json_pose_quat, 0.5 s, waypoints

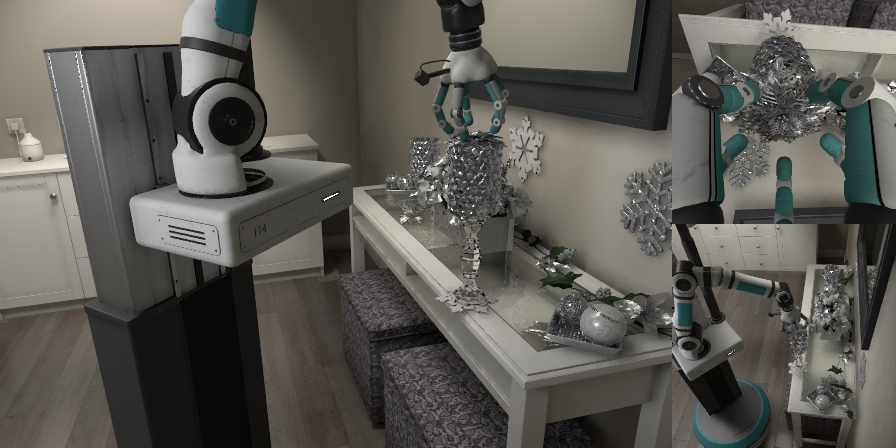R 301 460 397, 9 17 -98, 8 98 18, 80, tips 0 -48 147, 45 -15 146, 28 39 147, -28 39 147, -46 -15 147. Camera 626 -556 558, -52 79 -33, 84 53 -5
{"arm": {"position": [0.301, 0.460, 0.397], "rotation": [0.042, 0.044, 0.994, 0.087], "gripper": 0.080, "thumb": [0.000, -0.048, 0.147], "index": [0.045, -0.015, 0.146], "middle": [0.028, 0.039, 0.147], "ring": [-0.028, 0.039, 0.147], "little": [-0.046, -0.015, 0.147]}}

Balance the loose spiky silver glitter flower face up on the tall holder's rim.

{"arm": {"position": [0.290, 0.438, 0.441], "gripper": 0.081, "index": [0.045, -0.015, 0.147], "middle": [0.028, 0.038, 0.147]}}
